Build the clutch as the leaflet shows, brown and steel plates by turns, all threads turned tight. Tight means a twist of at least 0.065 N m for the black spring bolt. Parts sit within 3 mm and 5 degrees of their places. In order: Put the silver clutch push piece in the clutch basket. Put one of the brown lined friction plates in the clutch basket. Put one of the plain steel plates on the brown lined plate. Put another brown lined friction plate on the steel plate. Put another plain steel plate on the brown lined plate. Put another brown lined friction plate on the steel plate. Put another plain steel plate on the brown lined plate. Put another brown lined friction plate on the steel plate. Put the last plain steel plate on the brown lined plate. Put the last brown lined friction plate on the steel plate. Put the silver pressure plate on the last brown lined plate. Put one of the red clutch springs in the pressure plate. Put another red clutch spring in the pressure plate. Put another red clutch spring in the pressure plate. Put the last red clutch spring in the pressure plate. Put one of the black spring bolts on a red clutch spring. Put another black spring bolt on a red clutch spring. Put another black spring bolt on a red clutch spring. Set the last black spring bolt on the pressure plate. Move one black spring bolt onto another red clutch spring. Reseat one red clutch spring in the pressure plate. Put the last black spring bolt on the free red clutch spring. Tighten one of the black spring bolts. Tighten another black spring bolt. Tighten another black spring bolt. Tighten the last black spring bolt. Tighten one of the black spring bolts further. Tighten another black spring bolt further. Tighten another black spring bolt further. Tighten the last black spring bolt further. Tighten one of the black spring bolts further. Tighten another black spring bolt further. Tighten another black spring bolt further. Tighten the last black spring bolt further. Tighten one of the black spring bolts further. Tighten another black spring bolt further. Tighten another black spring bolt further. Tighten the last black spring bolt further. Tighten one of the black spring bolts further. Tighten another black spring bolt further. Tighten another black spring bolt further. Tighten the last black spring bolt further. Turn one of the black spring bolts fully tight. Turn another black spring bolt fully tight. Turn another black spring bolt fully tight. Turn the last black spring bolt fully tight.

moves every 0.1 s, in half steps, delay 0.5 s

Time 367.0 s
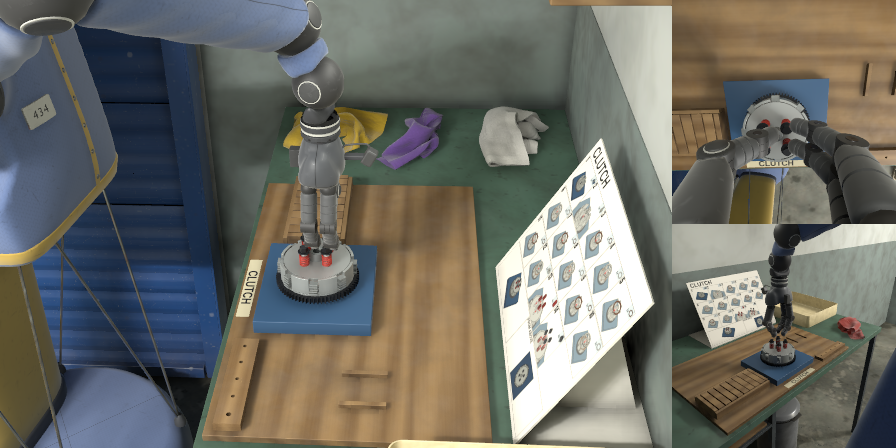C534 R493717564500600500502500400012t500482677i515517678m485517678e423583494

R497502500500456500500t500505500i500495500m500495500e501498504
R498498501500486500500t500501500i500495500m500495500
Rt500502499i500499499m500499499
Rt500506497i500497498m500496498
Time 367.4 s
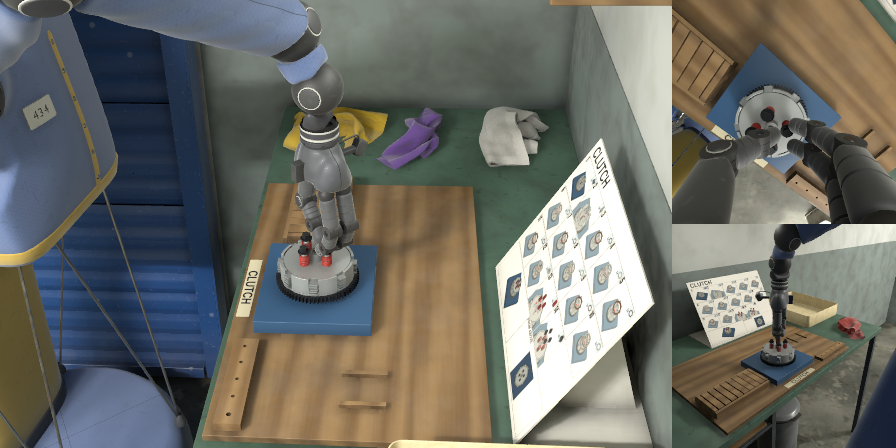C534 R493720564500600500569500427004t500486677i515513678m485513678e422579498

R500498503500520500500t500511495i500494496m500493496
R501498504500558500500t500512494i500492496m500491496
R502498503500588500500
R502496503500600500500t500511495i500492497e509524481
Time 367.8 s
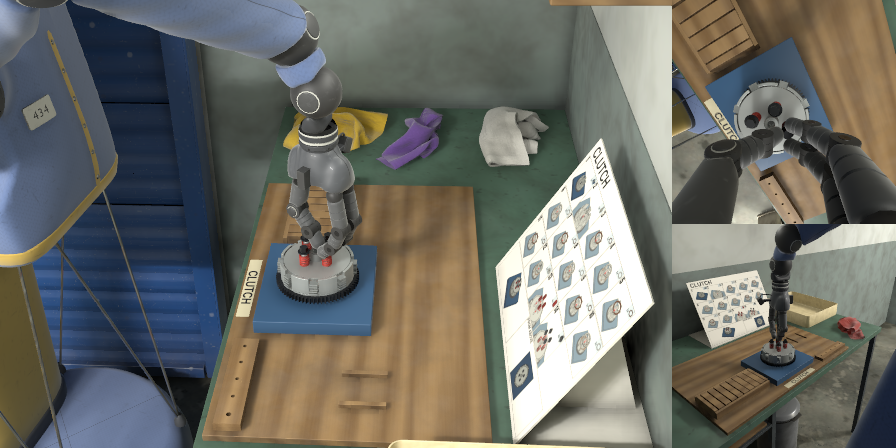C534 R492721564500600500582500443000t500488677i515510678m485510679e422578499

R503496500499604498500
R503496500499604498500
R503496500500602500500e506526481
R502496499500602500500
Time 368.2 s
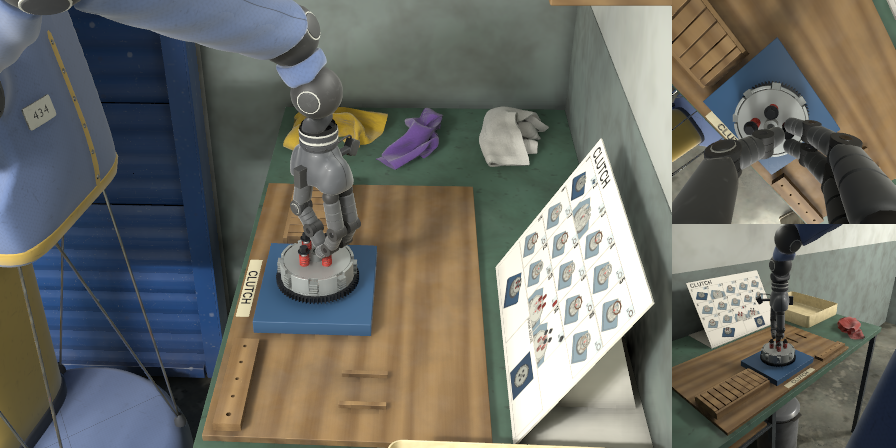C534 R493721564500600500557500418000t500490676i515510677m485510678e423581497

R502496499500602500500e506524484
R500496500500602500500
R499496498500602500500e505524482
R499496498500604500500
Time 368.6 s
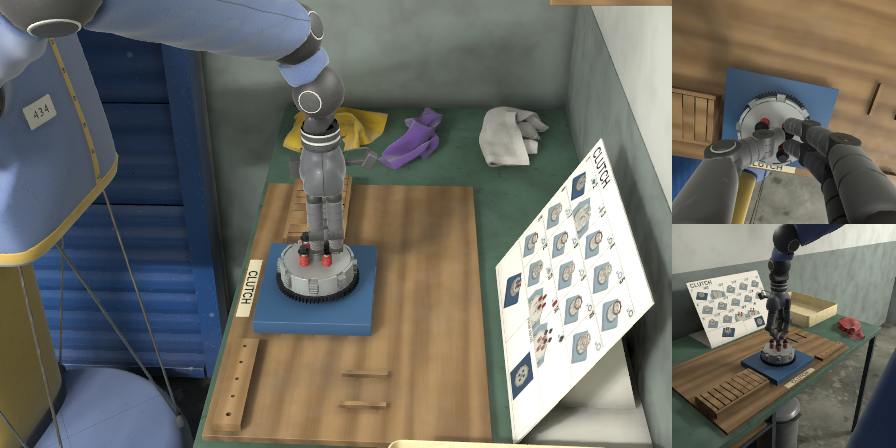C534 R494721565500600500487500401000t500490676i515509677m485510678e425586494

R498496497500604500500e505526482
R496496498500602500500
R496496498500602500500e503524483
R496496498500602500500
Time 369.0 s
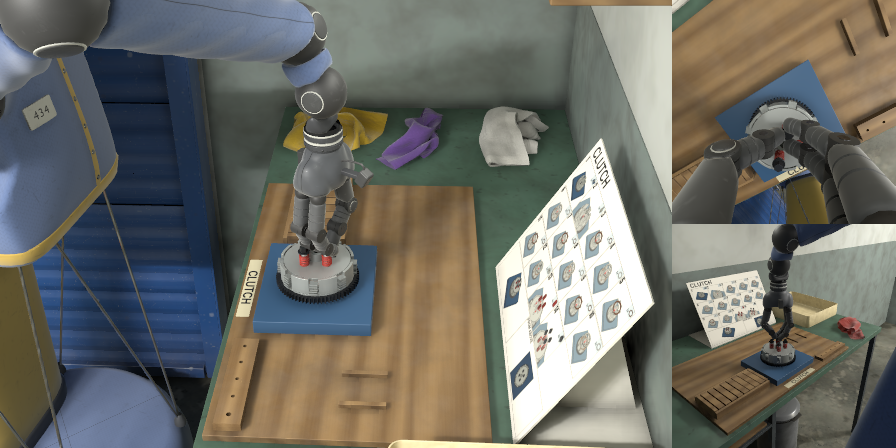C534 R494721564500600500424500435000t500490676i515507677m485510678e426590491

R494498499500602500500e503524483
R494498499501604502500
R494498499501604502500e503524483
R494496502500602500500
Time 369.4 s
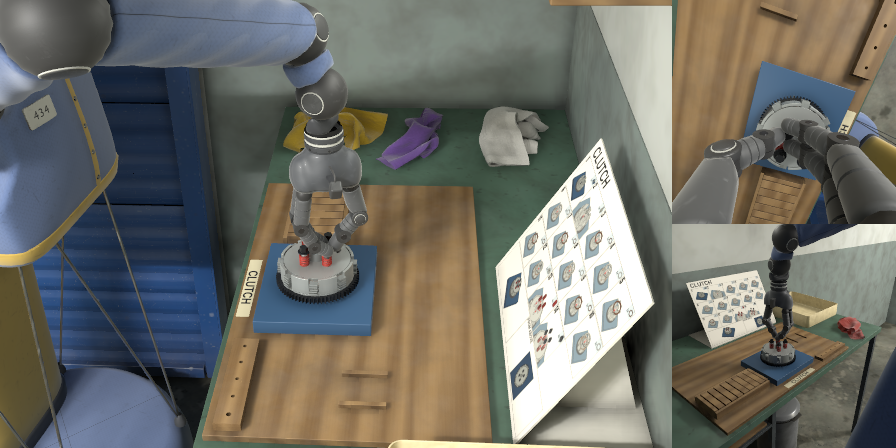C534 R495721563500600500400500502000t500490676i515506676m485510678e426595487

R492498503500602500500e501520487
R492498503500600500500e501520487
R493496505500600500500e502522486
R493496505500600500500e504522488
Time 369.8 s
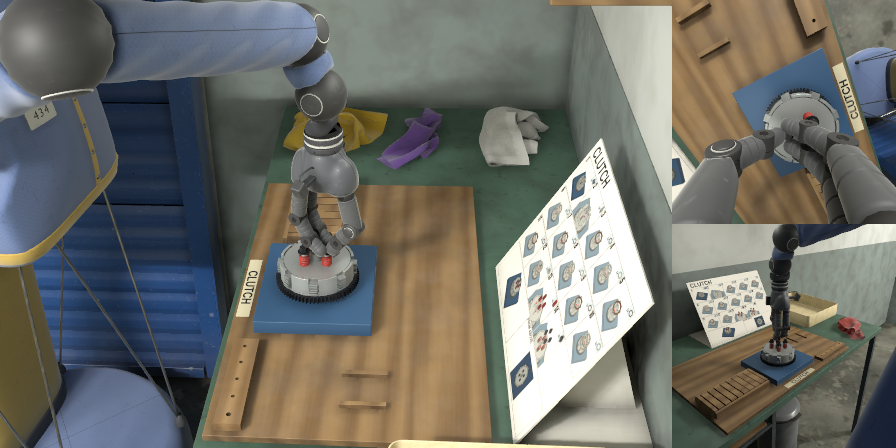C534 R494721562500600500435500576000t500491675i515505676m485511678e427599484

R493498505500598500500e504524488
R495498506502598499500e502522489
R495498506502598499500e503520491
R497496507500598500500e505518494
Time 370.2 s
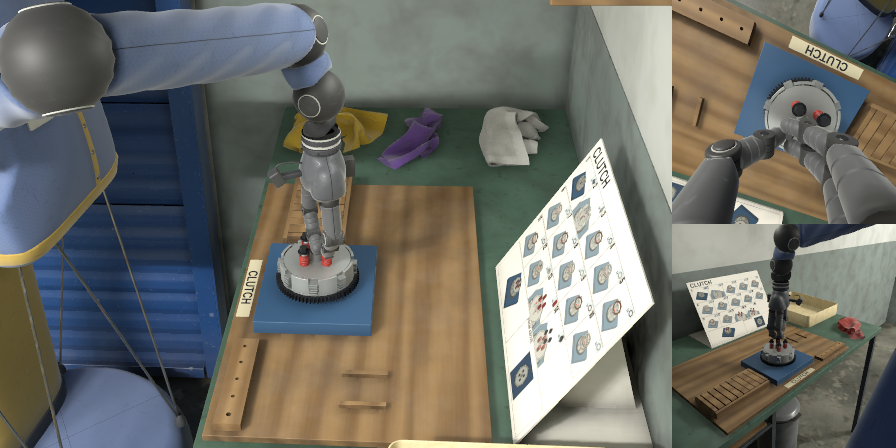C534 R493721562500600500492500600000t500491675i515504675m485511678e427603482

R499496508501598502500
R499498508501598502500t500509496i500499499m500492496e505520494
R500496507502596499500t500503498i500504501m500497498
R500496507499592498500t500495500i500510502m500503499e505518494
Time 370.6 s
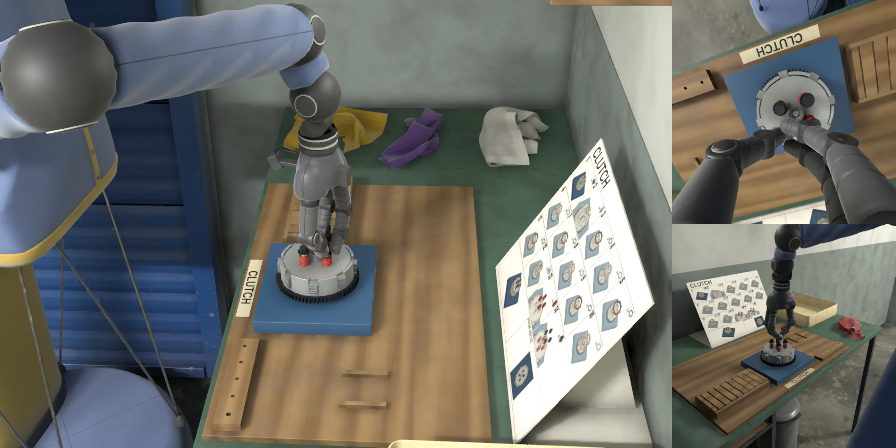C534 R492721562501600500559500581000t500491675i515504675m485510678e427606480

R501492504500536500500t500491501i500513503m500506500
R503484500500462500500t500491502i500514504m500507501e493488500
R502480499500414500500i500513504m500505500e488478501
R499482498499400498500t500498501i500504501m500502500e490478502
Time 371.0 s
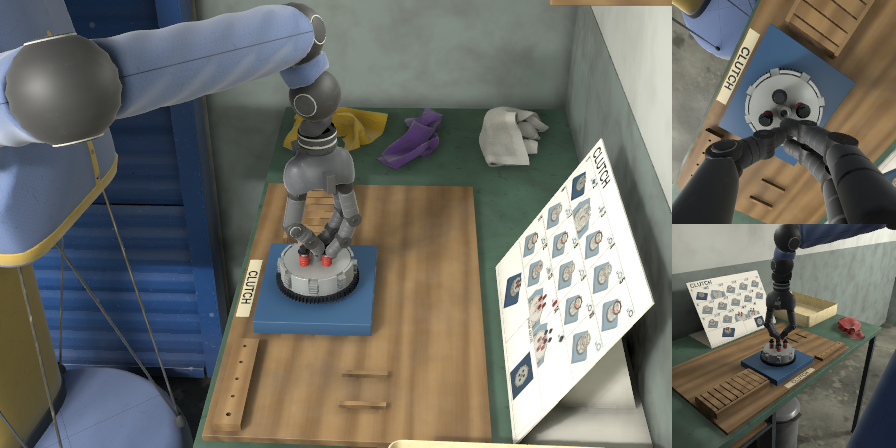C534 R492721563500600500597500524000t500491675i515504675m485510678e429610479

R500484500500400500500e491484501
R500488500500402500500i500498500m500499500e493484505
R501492502498402501500e495482506
R502494503497400500500i500499500e499484508
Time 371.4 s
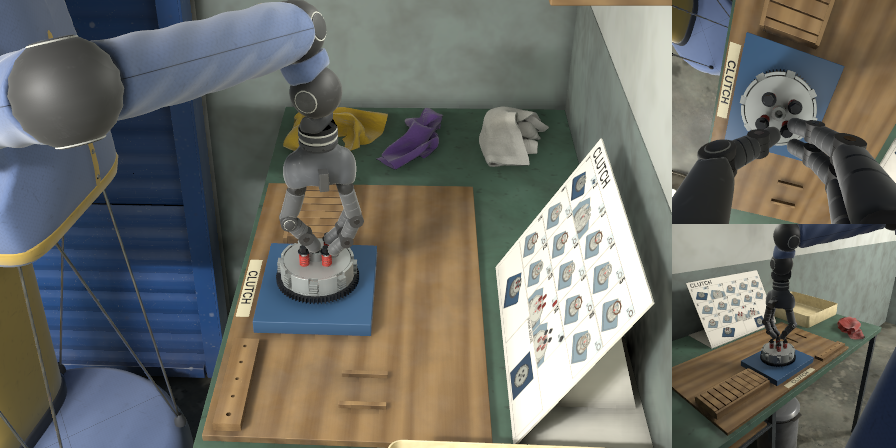C534 R492719563500600500594500534012t500482677i515517678m485517678e428608480

R503496508499400498500
R502496510500398500500e500486510
R502496510500398500500e502484513
R504496512500398500500e503482515
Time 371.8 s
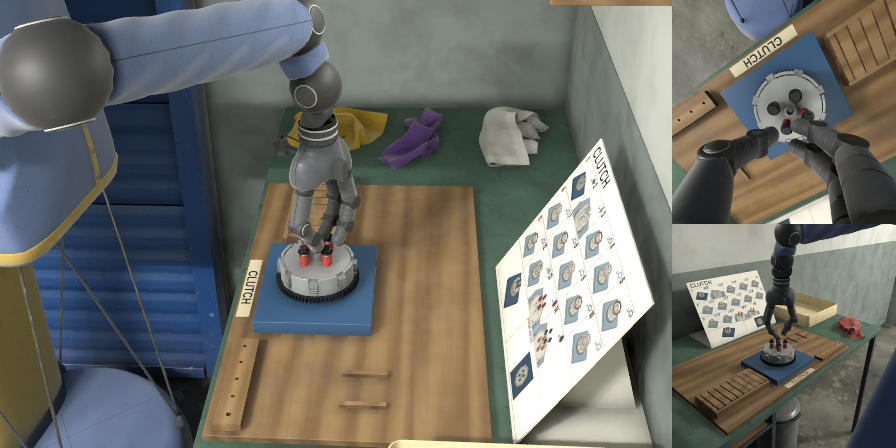C534 R493717562500600500549500587012t500482677i515517679m485517678e426604481

R503496515499398498500e504484517
R501498516497400500500e505484518
R501496519499400498500e505484518
R501496519500398500500e505482518
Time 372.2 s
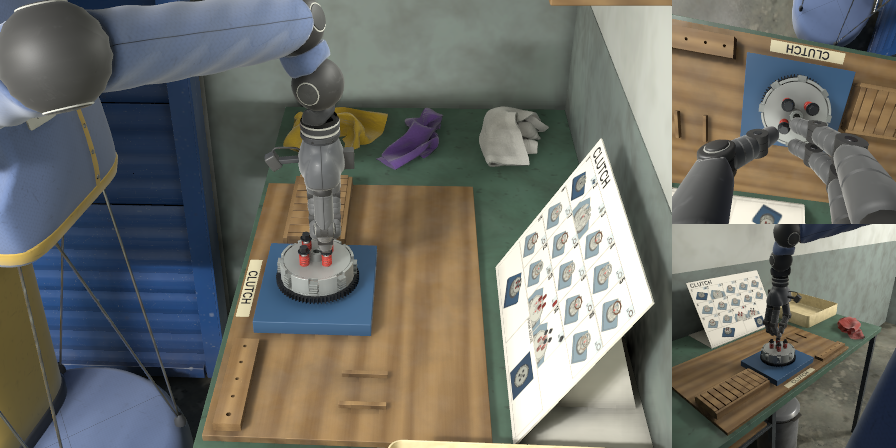C534 R494717564500600500479500598012t500482677i515517678m485516678e426600483

R501498519500398500500e505482521
R501498519500398500500e505484521
R500496517499396498500e504484519
R497496517499394498500e504482519
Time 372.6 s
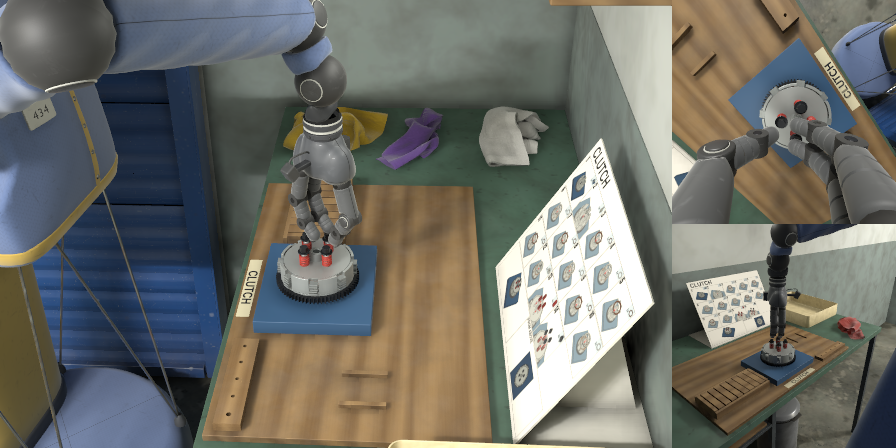C534 R494717567500600500419500559012t500482677i515517678m485516678e427596488

R497498517500394500500e502480520
R497498517500394500500e500480522
R498496514500394500500e498480518
R496496512499396498500e497482517
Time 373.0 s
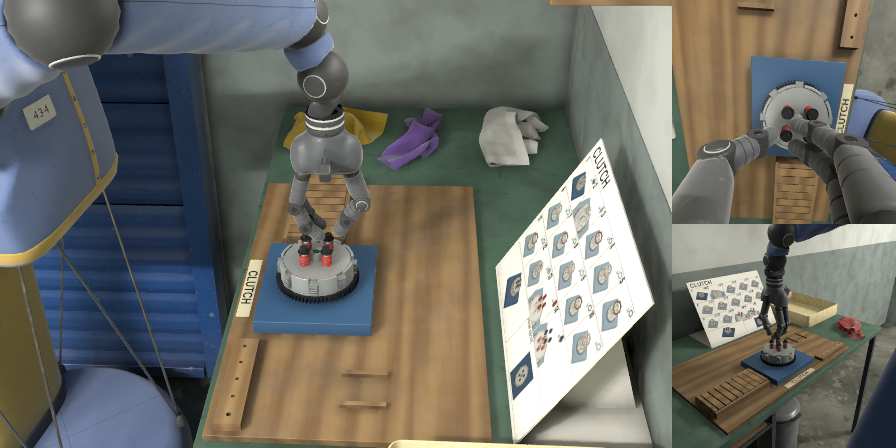C534 R495717570500600500401500489012t500482677i515517678m485516678e428591492

R497498507499398498500e496482515
R495502503500398500500
R495506503500398500500
R495510503500400500500e499486516
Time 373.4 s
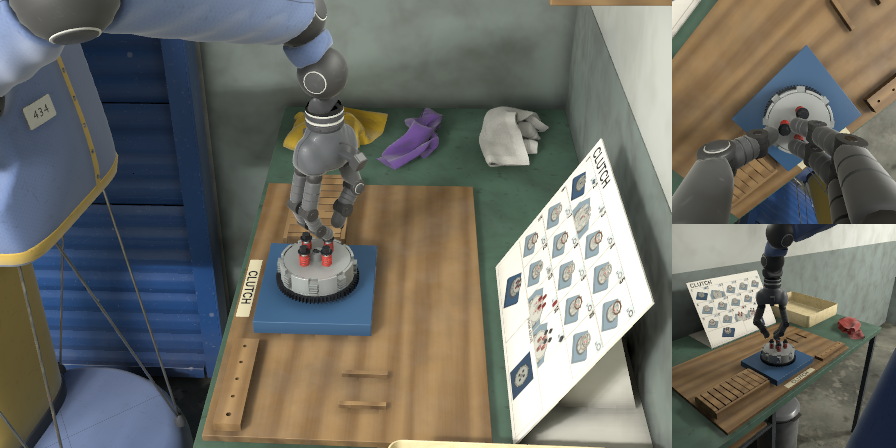C534 R495717573500600500436500423012t500482677i515517678m485516678e428586497

R494510502497400500500t500504500i500496500m500497500
R494510502497398500500t500506500i500494500m500495500
R496510501500396500500t500506500m500495500e499488513
R497508500500418500500t500506500i500494500m500495500
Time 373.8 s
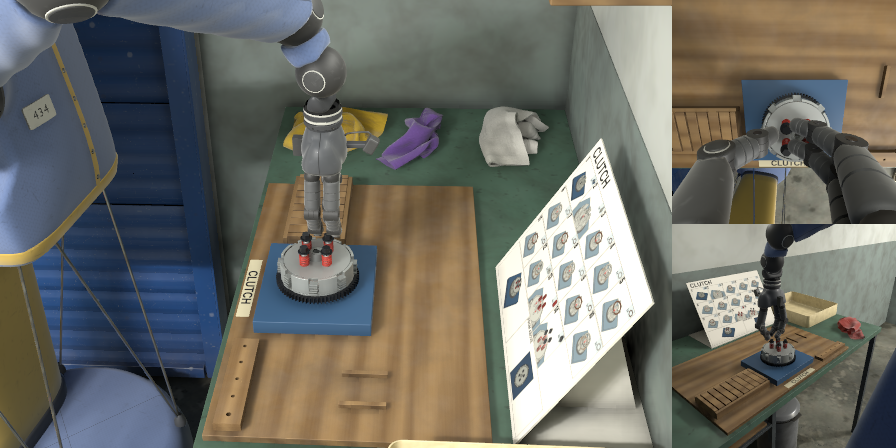C534 R494718573500600500504500400012t500482677i515517678m485516678e427582500

R497502500500458500500t500505500i500494500m500498500
Rt500505498i500497499m500498499
Rt500508495i500494496m500495497
Rt500511493i500492495m500492496
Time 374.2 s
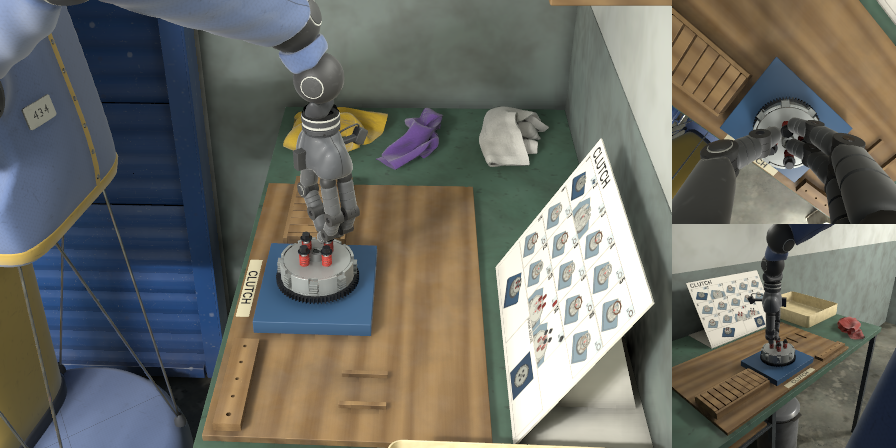C534 R493720573500600500570500428003t500487677i515512679m485513678e427578504

R500496503500524500500t500511494i500493496
R502494503500562500500t500511495i500492497m500492497
R502494503500592500500e507522483
R502494503500602500500
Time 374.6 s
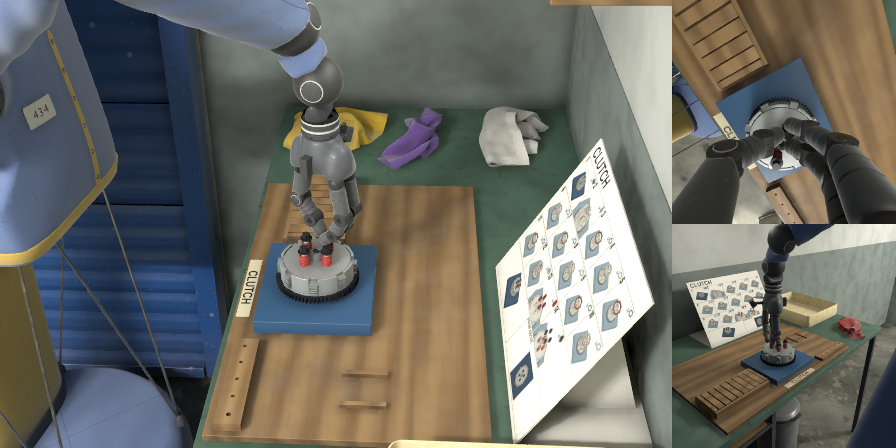C534 R493721573500600500582500443000t500489677i515509678m485511678e427577505

R502494503500604500500
R503494500500602500500e508526480
R503494500499602498500
R502494499499602498500
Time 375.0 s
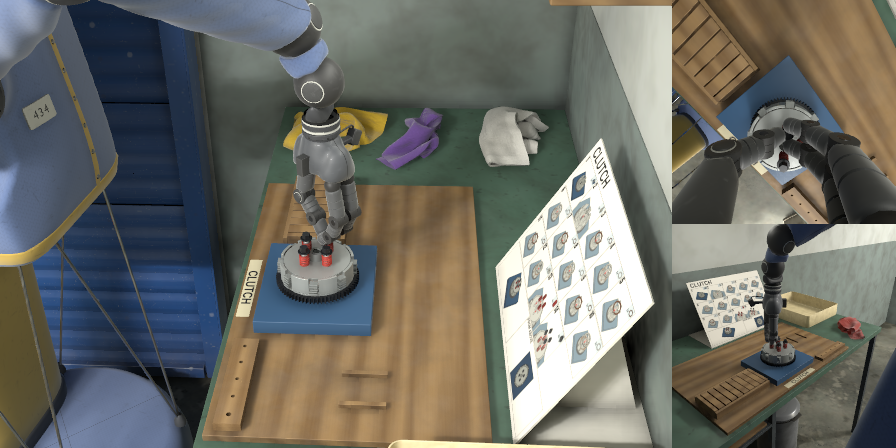C534 R493721573500600500556500417000t500490676i515508677m485510677e428580503

R502494499500602500500e506526481
R502494499500602500500
R499494498500604500500e507524483
R499494498500602500500
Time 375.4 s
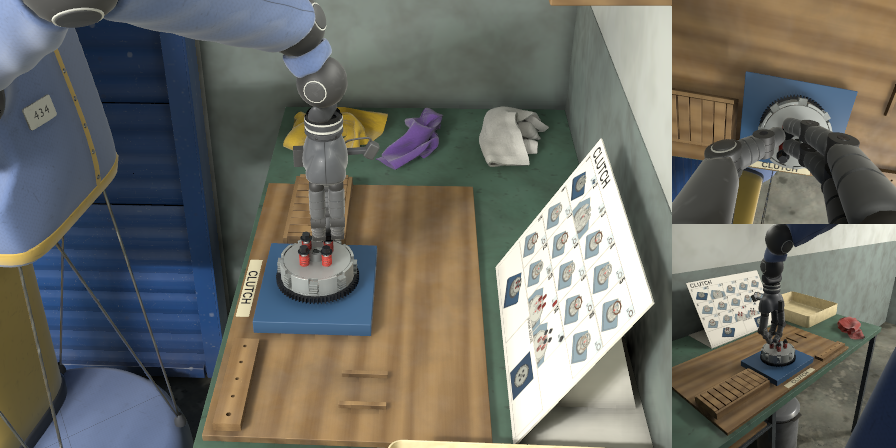C534 R494721574500600500485500401000t500490676i515508678m485510678e429585500

R499494498500602500500e505524482
R498494497500602500500
R496494498500602500500e503524483
R496494498500602500500
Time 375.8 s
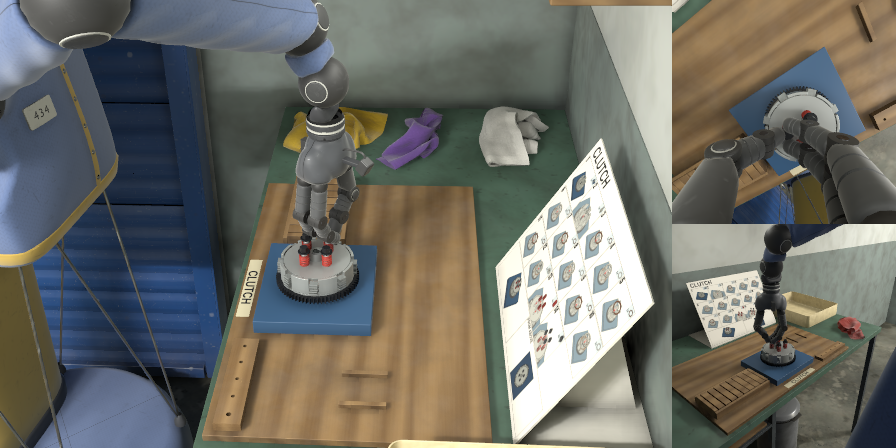C534 R495721573500600500423500436000t500490676i515507678m485509678e431590496

R496494498500602500500e504522485
R494494499500602500500
R494496499500600500500e502522486
R494496502500600500500
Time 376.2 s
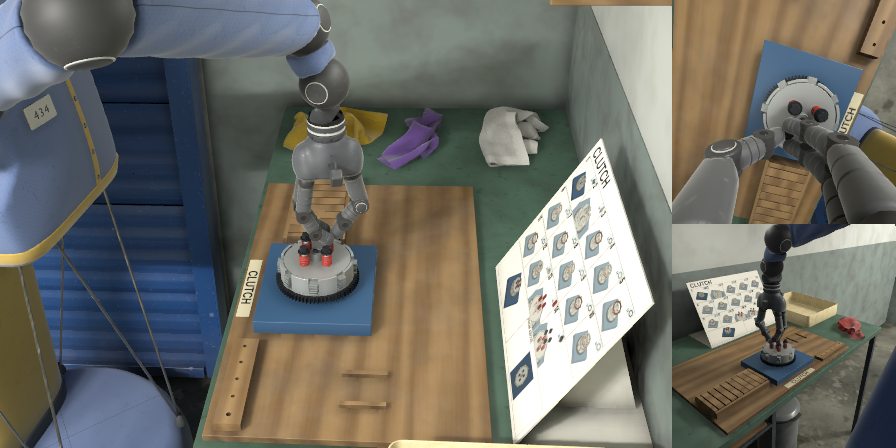C534 R495721572500600500401500514000t500490676i515507678m485510678e431595493

R494494502500604500500e504522488
R494494502500602500500
R494496502501600502500e502520489
R495496503501598502500
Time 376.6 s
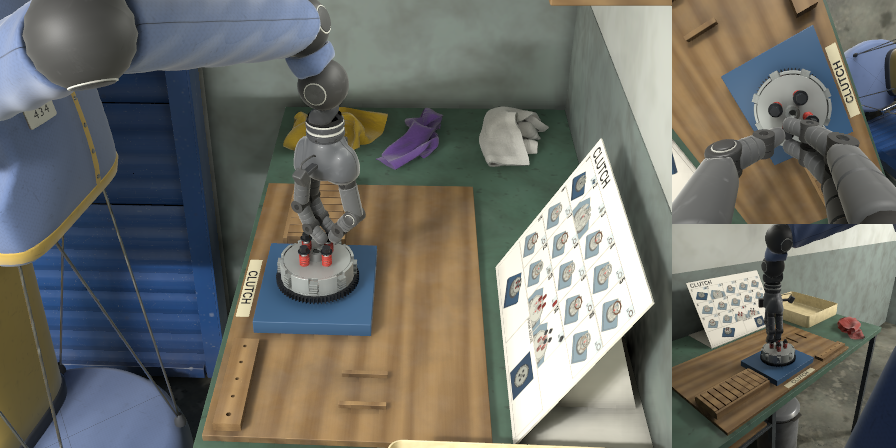C534 R495721571500600500429500570000t500490676i515508678m485510678e432599490

R495496503500598500500
R495496506500598500500e505522489
R496496505500598500500e504518492
R496496505500598500500
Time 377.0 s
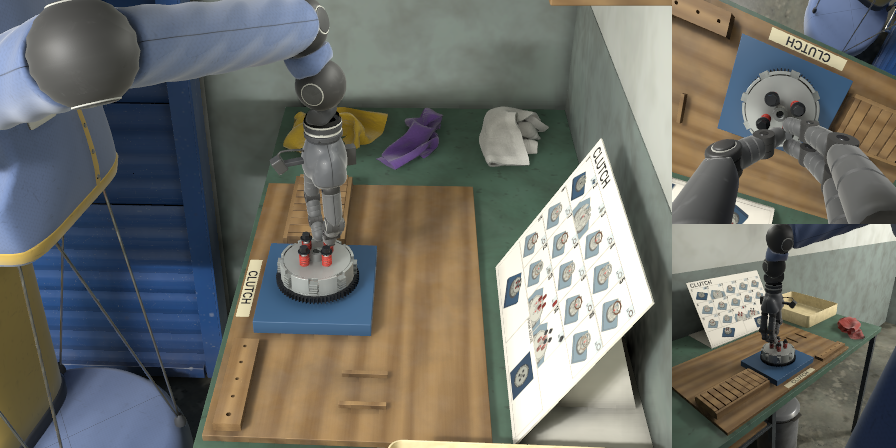C534 R494721571500600500503500600000t500490676i515508678m485510678e432603487

R497496507500600500500e504518492
R497496507500598500500t500510496i500494497m500493497
R499496506500598500500t500503498i500499498m500498498e504514495
R499494506502590499500t500495500i500506500m500504500
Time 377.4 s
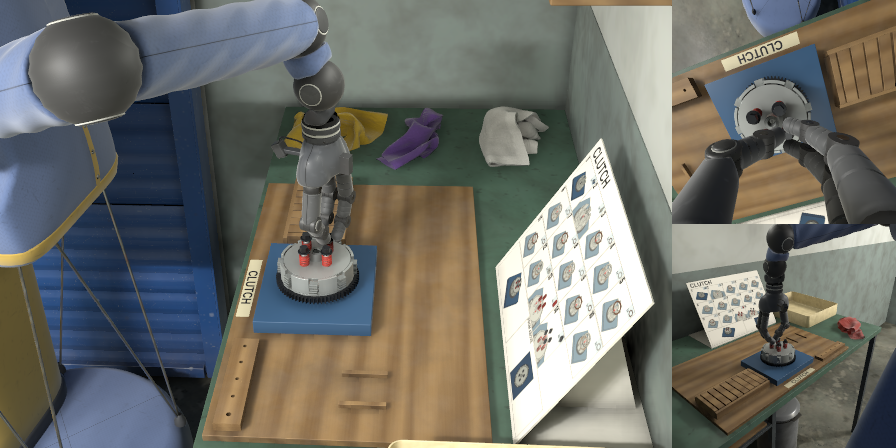C534 R493721571500600500560500580000t500490676i515508678m485510678e433607486

R500488503500528500500t500492500i500509500m500507500
R500482500500454500500t500492501i500509501m500507501
R499482498500412500500e490478502
R499484498499402498500t500498500i500502500m500502500e488476504
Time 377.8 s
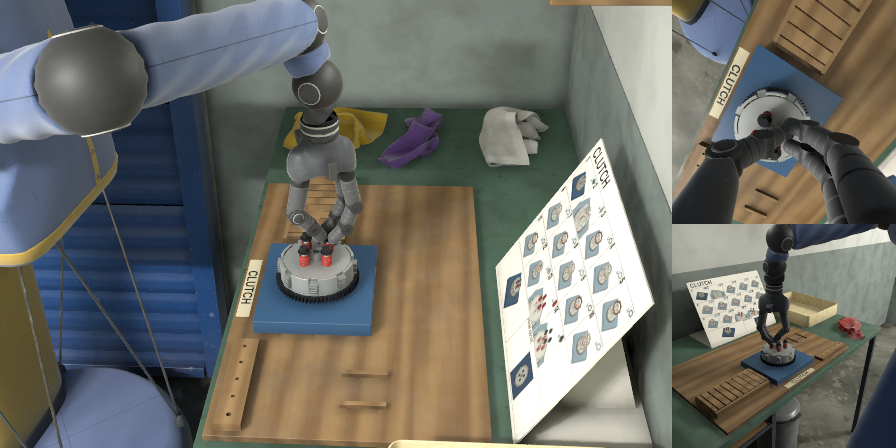C534 R493721572500600500598500522000t500490676i515508678m485510678e435610485

R500484500499400498500e491478504
R500488500498402501500e493484505
R500490500498402501500e495486503
R498496501500402500500m500499500e493484505
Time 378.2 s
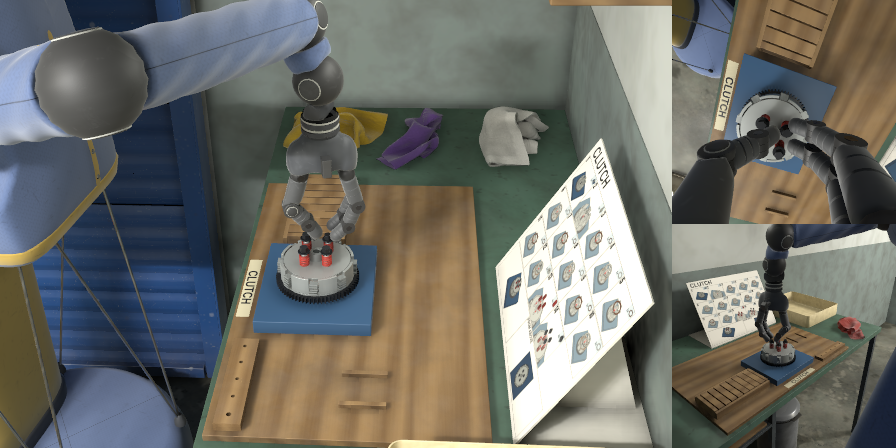C534 R493719572500600500590500544013t500482677i515517678m485517678e433609485

R497496502500400500500
R494496502499400498500
R492498503499398498500e495490503
R492498503498398501500e495484506
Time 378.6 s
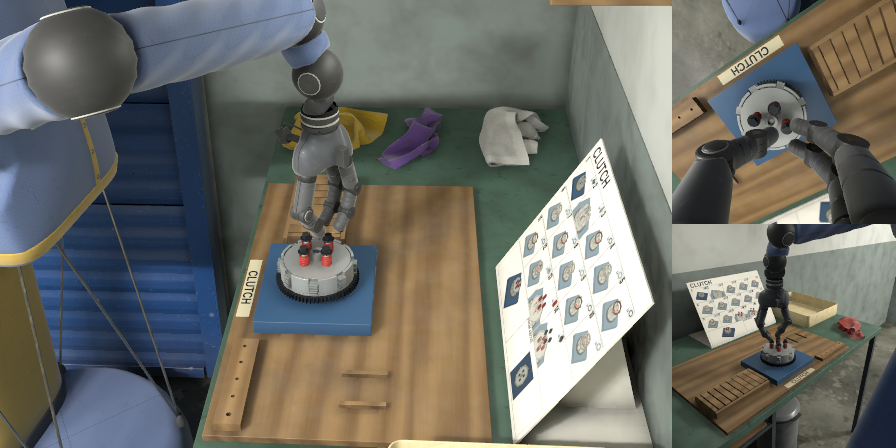C534 R493717572500600500548500588013t500482676i515517678m485517678e432604486

R492496506498398501500e494480509
R490496507500398500500e493484505
R489498505499398498500e492484503
R489496505499400498500e493484505
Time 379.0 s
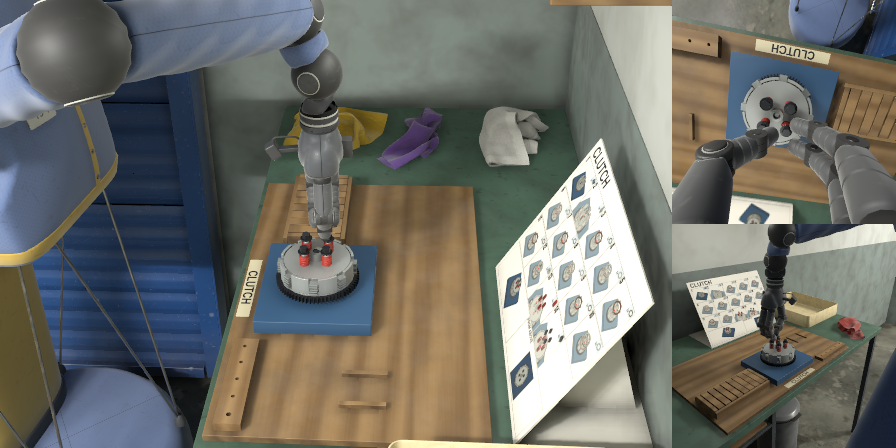C534 R492717571500600500478500597012t500482676i515517678m485516678e430600487

R487496506500398500500e493484507
R486496508500398500500e493484507
R487498506500398500500e493484507
R487498506499396498500
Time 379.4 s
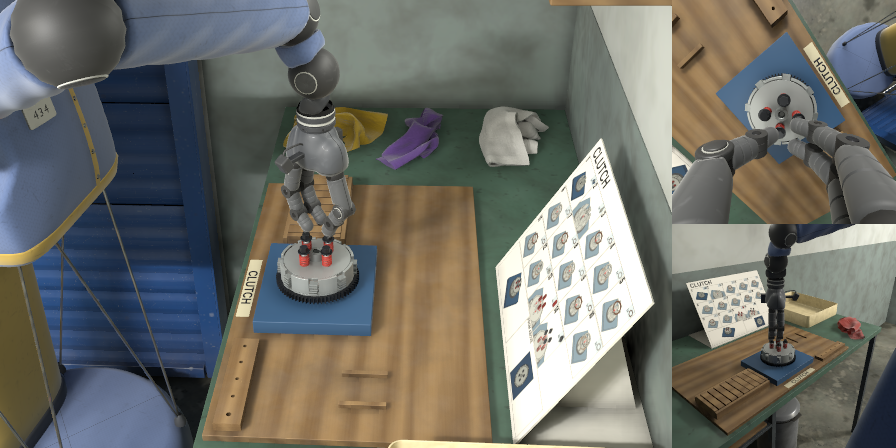C534 R491717572500600500418500557012t500482676i515517678m485516678e429596489

R487498506499398498500
R487496506498398501500e493484507
R489496505498398501500e494480512
R490496507500398500500e492482510
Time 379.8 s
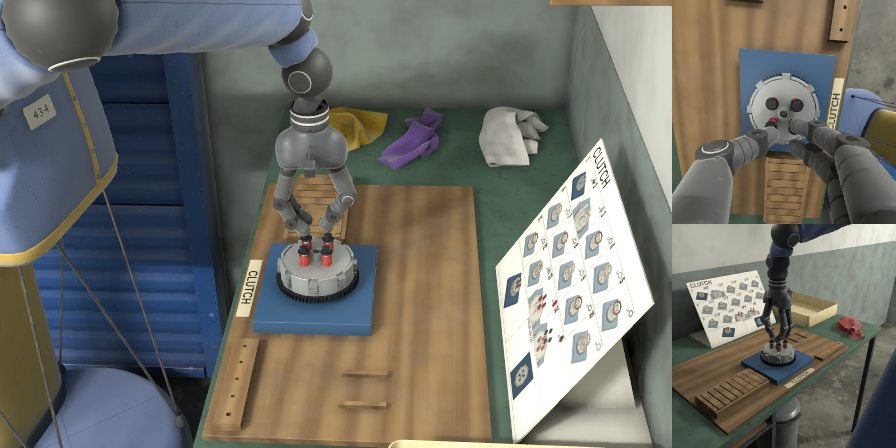C534 R488717573500600500401500488012t500482676i515517678m485516678e427591491

R490500507500398500500e493486507
R492502503500398500500e496488508
R494504502500398500500e496488508
R494508502500398500500
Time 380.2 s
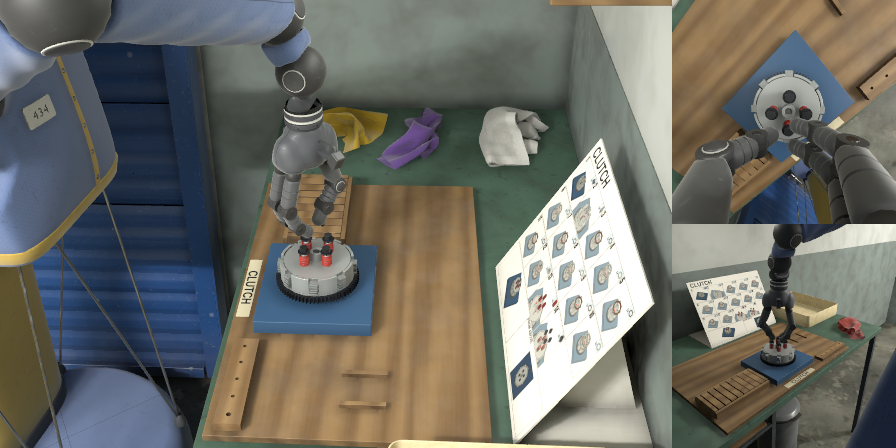C534 R486717574500600500434500425012t500482676i515517678m485516678e426587493

R494512502499400498500t500502500i500498500m500498500
R497510502499398498500t500504500i500496500m500496500e500490510
R496510501497398500500e500486514
R496506501500416500500t500504500i500496500m500496500e499492508
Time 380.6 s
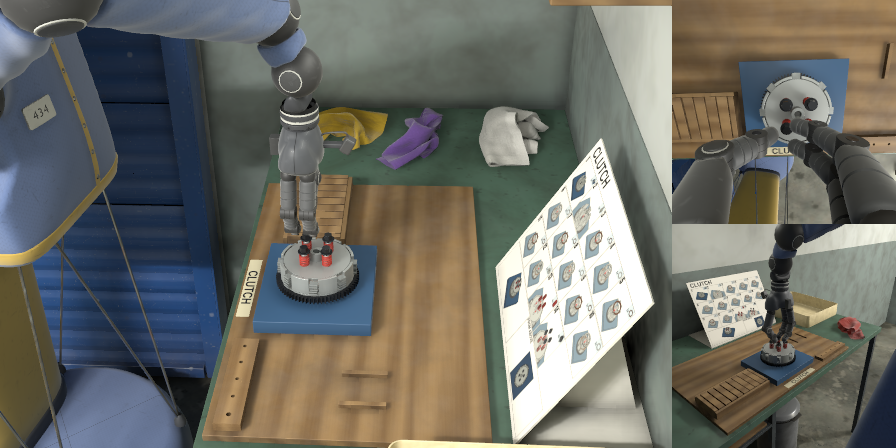C534 R485718574500600500511500401012t500482676i515517678m485516678e425583496

R496504501500454500500t500504500i500496500m500496500
Rt500504500i500496500m500496500
Rt500504500i500496500m500495500
Rt500499500i500495500
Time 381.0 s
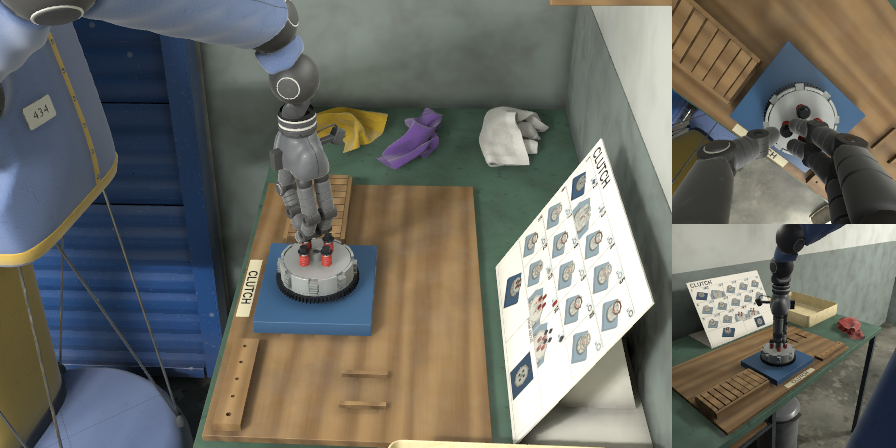C534 R484720574500600500568500427006t500485676i515514678m485513678e424581498

R500498503500520500500t500503499i500498499m500497499
R502496503500558500500t500508496i500495497m500495497
R502496503500588500500t500512495i500493496m500492496
R502496503500600500500t500511495e508522487
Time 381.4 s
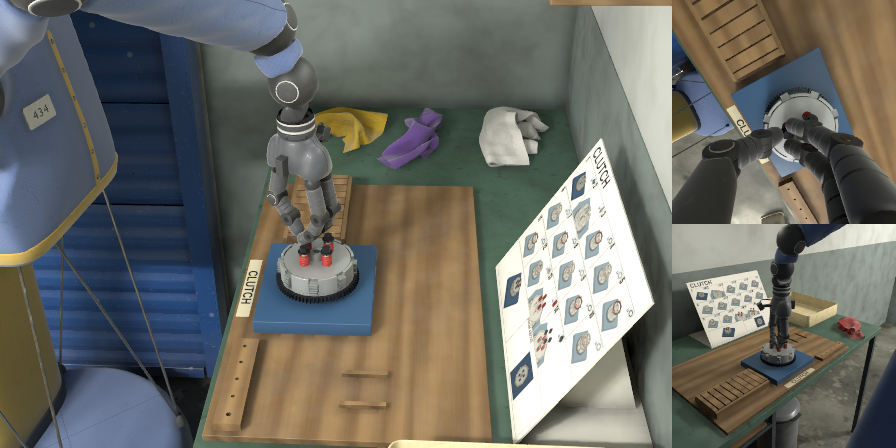C534 R484721574500600500582500443000t500488677i515511678m485510678e424580499

R502496503500602500500t500511495i500492496
R502496503500602500500e507520485
R504496502502604499500
R503496500502602499500i500492497e504520485
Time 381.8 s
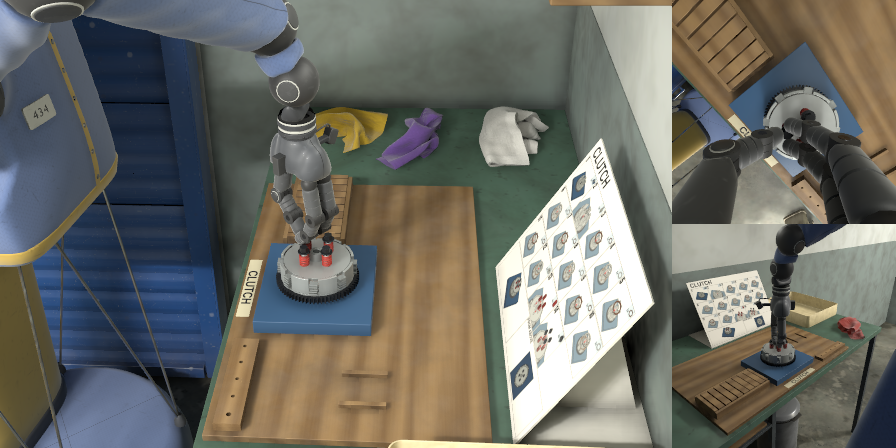C534 R484721574500600500557500418000t500488676i515509678m485509678e425583497

R502496499500602500500
R502496499500602500500
R502496499500602500500e505524482
R500496497500602500500
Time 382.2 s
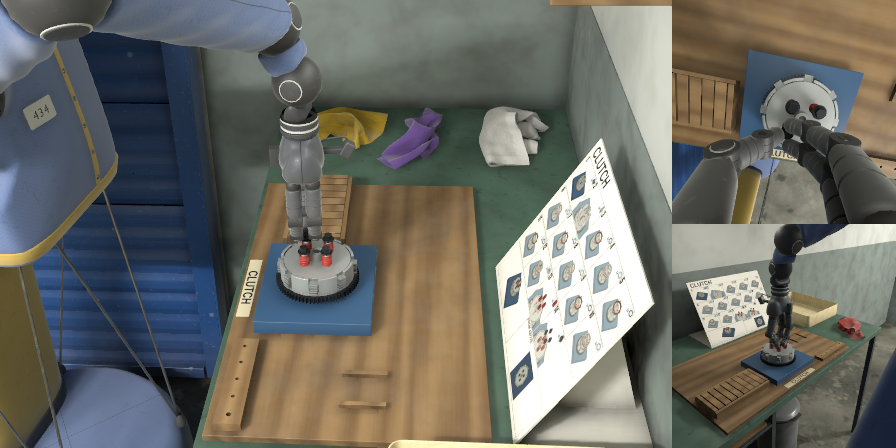C534 R485721574500600500487500401000t500489676i515509678m485509678e427587495

R499496498500602500500e504520488
R499496498500602500500
R498496497500602500500e502518486
R496496498500602500500
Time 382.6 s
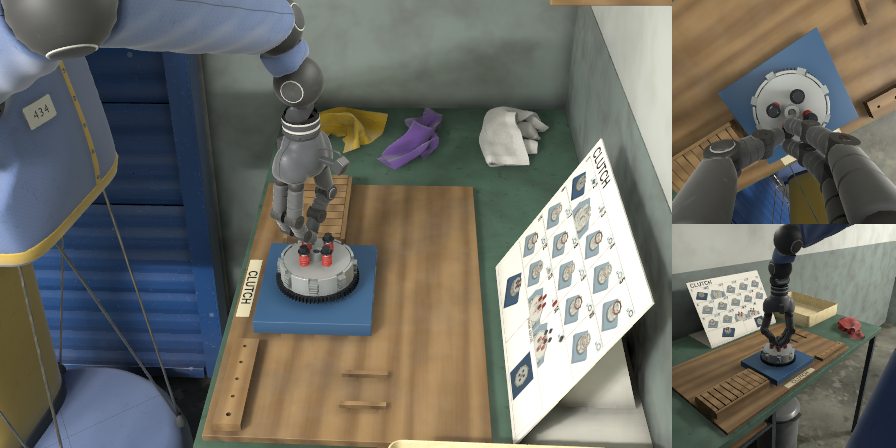C534 R486721574500600500424500435000t500489676i515509678m485509678e428591492

R496496498500602500500
R496496498500602500500e501520487
R494496499500602500500
R494496502500602500500e502516489
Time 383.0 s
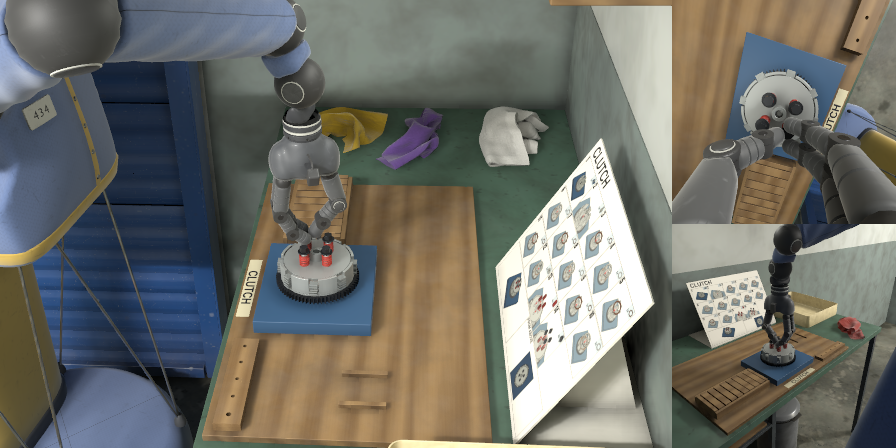C534 R486721573500600500400500503000t500489676i515509678m485509678e428595489

R494496502500602500500
R494496502500602500500e502518489
R494496502500600500500
R495496503500598500500e502518489
